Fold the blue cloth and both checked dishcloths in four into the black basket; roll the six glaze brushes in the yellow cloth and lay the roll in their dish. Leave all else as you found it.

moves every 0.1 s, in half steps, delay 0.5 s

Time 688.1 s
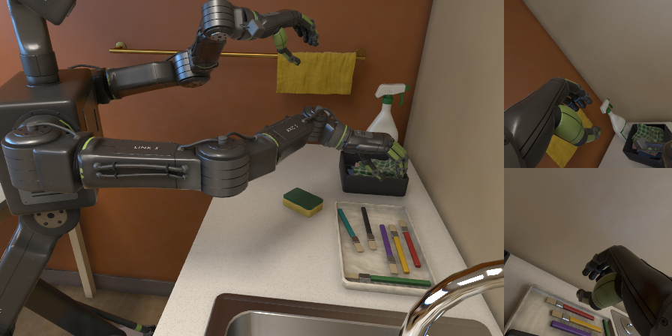C527 R578605448552585490583447483026t515526625i521567625m504567625r487567622l472570609e483576396 L527543476558574533435567464043t515482624i521424625m504424625r488424622l473421609e453560512

R462494497512490507500e492496462 L484526560476498496500
R461492499512490507500 L482526560477496497500
R463492500513490505500 L480526559478496495500
R463498500512490507500 L482528560478498495500
R464496498512490507500 L483526558478498495500
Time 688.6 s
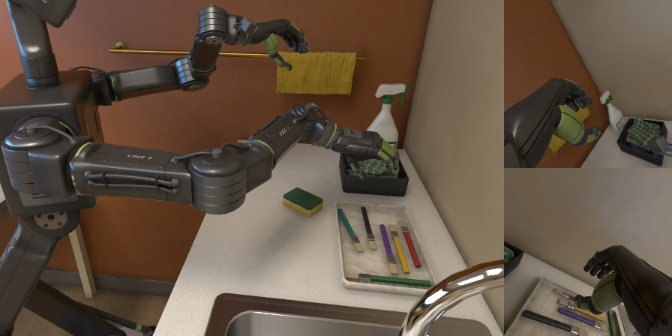C527 R569603447547588504587454485046t515516625i521577625m504577625r487578622l472580609e482577383 L523550491561577518438561450043t515482624i521424625m504424625r488424622l473421609e450569528

R462494497510490506500 L483526558477498497500
R462494497511490505500 L481526557477498497500e463540543
R461496499513490505500 L481526555478498495500e462536540
R462498497512492507500 L481526555478498495500
R464498498514492508500 L481528555476496495500
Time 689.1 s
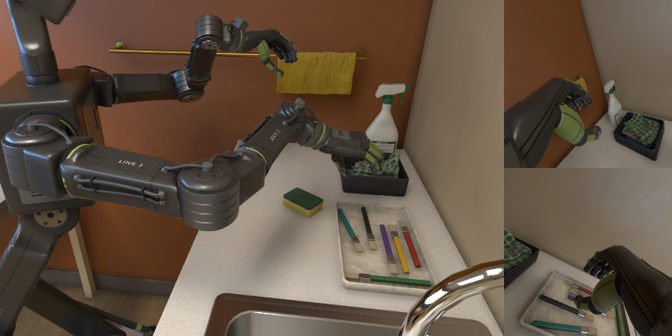C527 R559603447541589519591461489047t515515625i521577625m504577625r487578622l472580609e479577373 L519558507564577502442551436043t515482624i521424625m504424625r488424622l473421609e444581542

R464496498516490509500e487500473 L480528554478494491500
R462498497518492510500e485502472 L479528552479492489500
R462498497520492510500e483504469 L477528549479490487500
R462498497521492511500 L477528549479488487500e452554512
R462502497521492511500 L477532549478488486500
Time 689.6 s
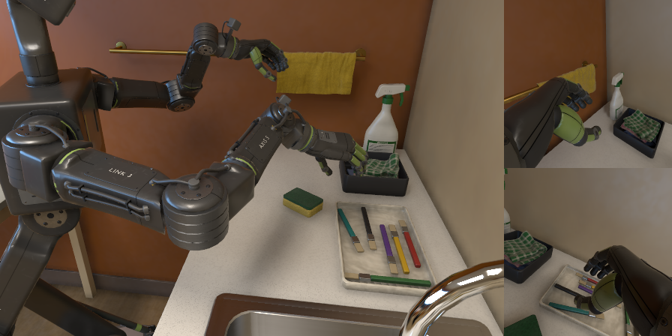C527 R548602447533589532594467493047t515515625i521577625m504577625r487578622l472580609e476579364 L514566522567573487445538426043t515482624i521424625m504424625r488424622l473421609e434592553

R462498497520492508500 L478530547478490486500
R462500497520494510500 L477530549479490487500
R461498499520494510500 L478526547479490487500
R461500499521492511500 L482526549478488486500
R462500497521492511500 L484526550478488486500
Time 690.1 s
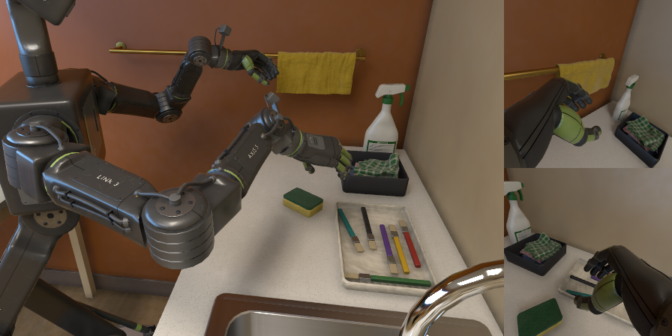C527 R538602447522584550597477495047t515515625i521577625m504577625r487578622l472580609e471580355 L509574536576562479455526415043t515482624i521424625m504424625r488424622l473421609e421606559

R463502495521492511500 L487524551482488486500e457528499
R462500497521492511500 L489522554483488484500e458526498
R460500497522494514500 L490522554484486482500e463530489
R463502495521494513500 L492520551487486484500
R477500497514496508500 L494510530493490491500
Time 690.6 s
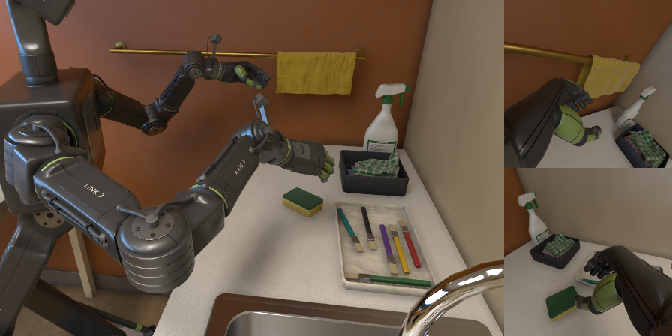C527 R527602448510574567599487499047t515515625i521577625m504577625r487578622l472580609e465583347 L504581549585546475466512407043t515482624i521424625m504424625r488424622l473421609e407617561

L498502510497496497500
hold
L498498499
hold
hold
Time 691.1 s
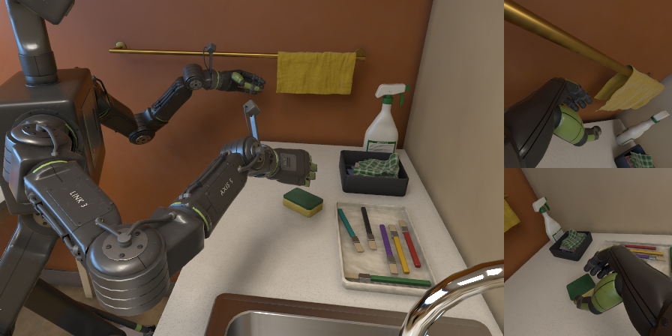C527 R518602447499561580600498503047t515515625i521577625m504577625r487578622l472580609e458584340 L502587563593531479477502403043t515482624i521424625m504424625r488424622l473421609e396625559

hold
L498496499
hold
hold
hold
L507498499499498497500t500495500i500505500m500505500r500505500l500505500
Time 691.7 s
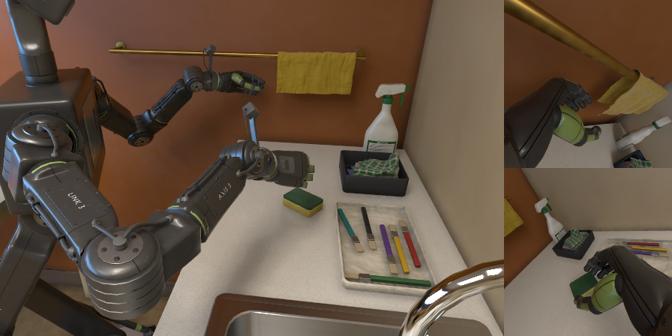C527 R516602447496557582600500504047t515515625i521577625m504577625r487578622l472580609e457584339 L502588565594528481480500402043t515482624i521424625m504424625r488424622l473421609e395626558

L517500501500496496500
L522502500500494496500t500495500i500505500m500505500r500505500l500505500
L522502500499494497500t500499500i500501500m500501500r500504500l500504500
L522500498499496497500t500495499i500503499m500502499
L522498498500496496500t500498500i500502500m500502500
L520500498t500493499i500503500m500502500
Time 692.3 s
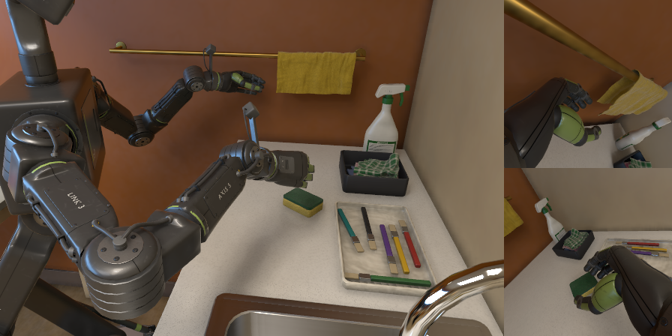C527 R516602447497557582600500504047t515515625i521577625m504577625r487578622l472580609e457584339 L503588565594527482481500402041t515481624i521425625m504425625r488425622l473422609e396626558

L520500498t501486497i499507499m500504499
L520500498t500497500i500501500m500501500
L520500498501498498500t499506501i500498500m500499500
L520500498t499509502i500496501e518496492
L519500497e518496494
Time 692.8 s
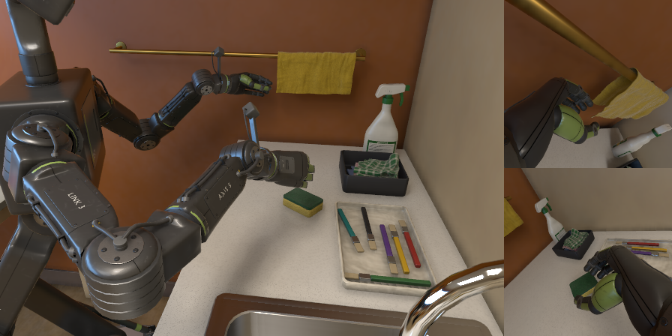C527 R516602447496557582600500504047t515515625i521577625m504577625r487578622l472580609e457584339 L510588565596524486485500401029t515475624i521431625m504431625r488431622l473429609e403627554

L512500498e510498496
L503498499498500499500e505498498
hold
hold
hold
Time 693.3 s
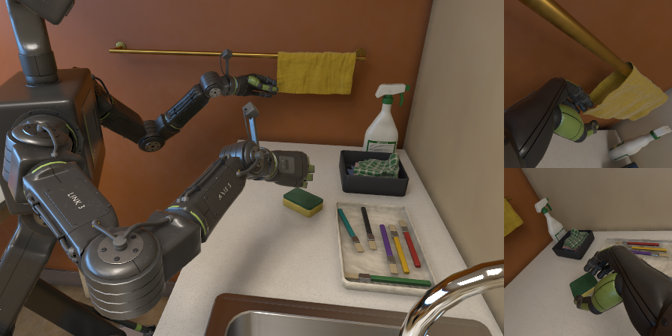C527 R516602447497557582600500504047t515515625i521577625m504577625r487578622l472580609e457584339 L515589565596523487486500401024t515472624i521433625m504432625r488431622l473429609e408627551

hold
hold
L497500501
hold
L497498501
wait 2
Lt500498500i500503500m500503500r500502500l499503500
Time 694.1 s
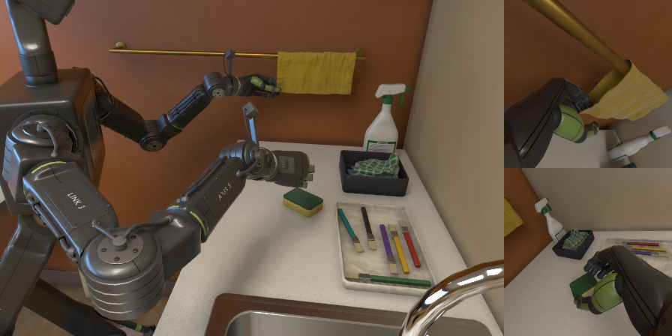C527 R516602447497557582600500504047t515515625i521577625m504577625r487578622l472580609e457584339 L518589565597523487487500401028t515474624i521432625m504431625r488431622l473429609e409627551

Lt501494499m500501500r500505500l499506500
Lt500498500m500502500r500502500l500502500
Lt500494499i500503499r500505500l500504500
Lt500499500i500502500m500503500r500501500l500501500
Lt500498500i500502500m500501500r500504500l500504500
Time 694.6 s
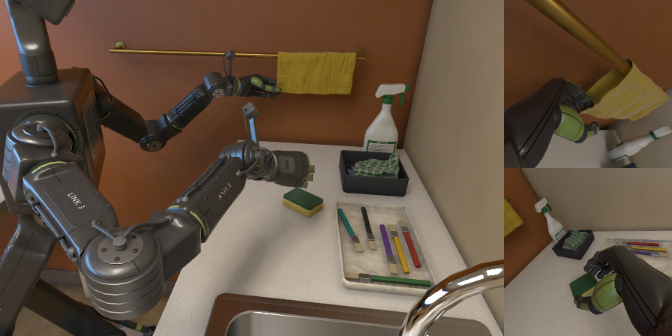C527 R516602447497557582600500504047t515515625i521577625m504577625r487578622l472580609e457584339 L518589565597523487487500401028t515474624i521432625m504431625r488431622l473429609e409627551

Lt500501500m500502500r500499500l500499500
Lt500495499i500502499r500503500l500503500
Lt500500501i500502500m500502500r500501500l500501500
Lt500498500m500501500r500504500l500504500
Lt500501501i500500501m500502501r500499500l500499500
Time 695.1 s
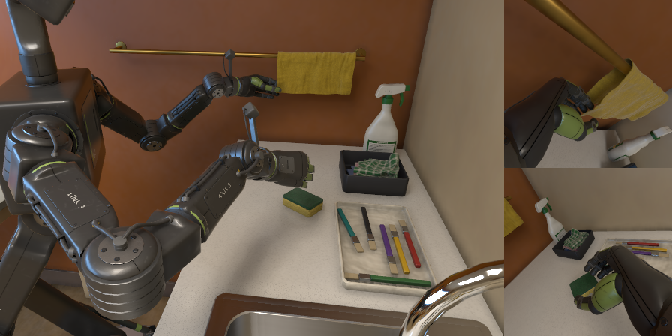C527 R516602447496557582600500504047t515515625i521577625m504577625r487578622l472580609e457584339 L518589565597523487487500401019t515469624i521436625m504435625r488437622l472435609e409627551

Lt500494499i500502500m500502500r500503500l500503500
Lt500499500r500501500l500501500
Lt500496499i500503499m500502499r500505500l500505500
Lt500501501i500501500m500502500r500499500l500499500
Lt500496499i500502500m500501500r500502500l500502500
Lt500500501i500501501m500501501r500500499l500501500
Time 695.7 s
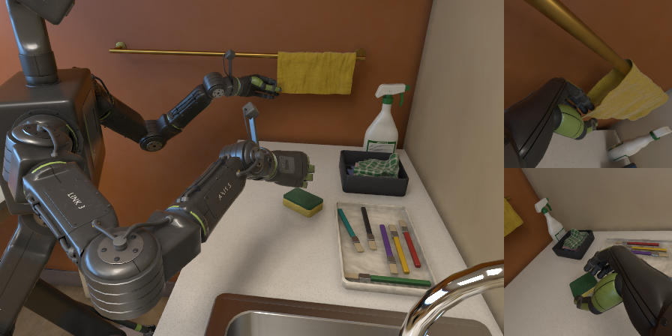C527 R516602447496557582600500504047t515515625i521577625m504577625r487578622l472580609e457584339 L518589565597523487487500401014t515467624i521438625m504437626r488439622l472437609e409627551

Lt500496499i500501500m500501500r500503500l500503500
Lt500500501i500502500m500502500r500500499l500499500
Lt500495498i500504499m500502499r500504500l500503500
Lt500500501i500502500m500502500r500502500
Lt500497500i500504500m500505500r500504500l500505500
Lt500498501i500504500r500505500l500505500
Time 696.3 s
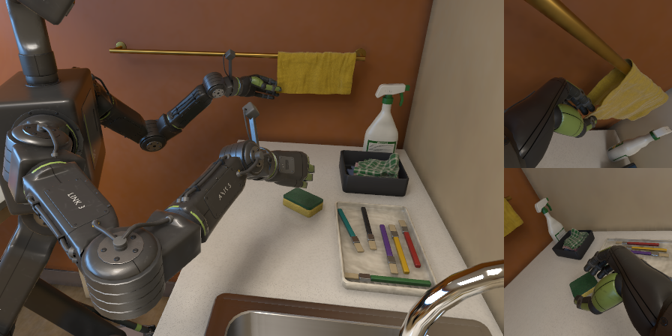C527 R516602447496557582600500504047t515515625i521577625m504577625r487578622l472580609e457584339 L518589565597523487487500401007t515463624i521442625m504440625r488443622l472441609e409627551

Lt500496500i500505500m500505500l500505500
Lt500495500i500506499m500505500r500505500l500505500
Lt500493500i500507499m500505500
Li500507498m500505500
Lt501490497m500503499
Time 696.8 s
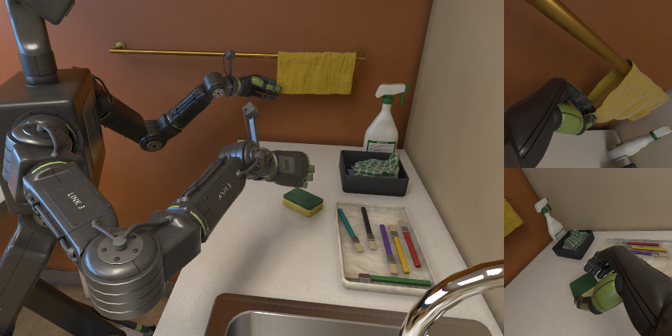C527 R516602447497557582600500504047t515515625i521577625m504577625r487578622l472580609e457584339 L518589565597523487487500401000t515460624i521445626m504445625r488447621l472446609e409627551

Lt502478493i499513496m500507497
Lt503470488i498517493m500509495
Lt503470488
hold
Lm502506497
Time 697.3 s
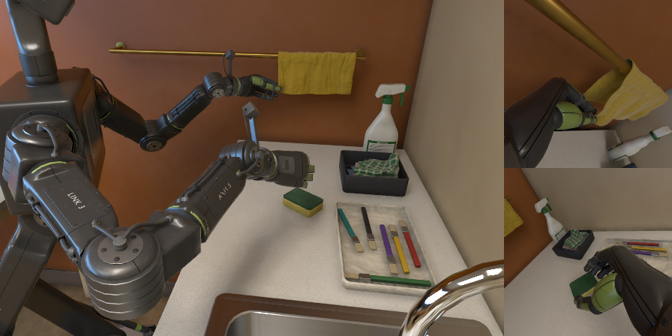C527 R516602447497557582600500504047t515515625i521577625m504577625r487578622l472580609e457584339 L518589565597523487487500401000t515461626i522448626m504450627r487453622l472451609e409627551

hold
hold
hold
hold
L496496490502500501500
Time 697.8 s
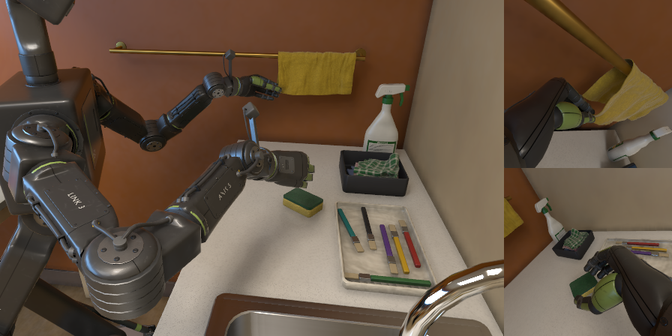C527 R516602447497557582600500504047t515515625i521577625m504577625r487578622l472580609e457584339 L518589565597523487487500401000t512458625i517447626m502453625r488453621l472451609e409627551

L495494481504502502500
L495492476504502502500
L493490475504502502500
L493492475
L494492478502502501500
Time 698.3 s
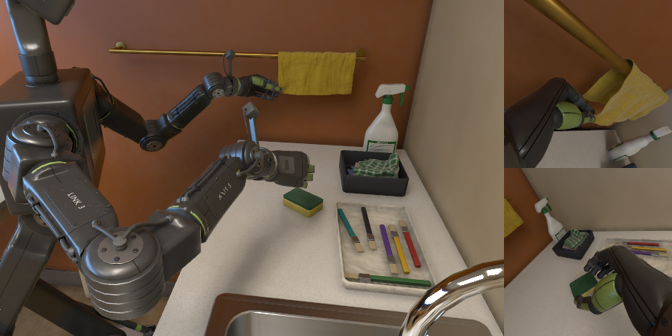C527 R516602447496557582600500504047t515515625i521577625m504577625r487578622l472580609e457584339 L518589565597523487487500401000t512458626i517448626m503452625r488453621l472451609e409627551

L494492478503504503500
L494490478505506504500
L494490478507506505500
L496490479507506505500e504488510
L496490479506508507500
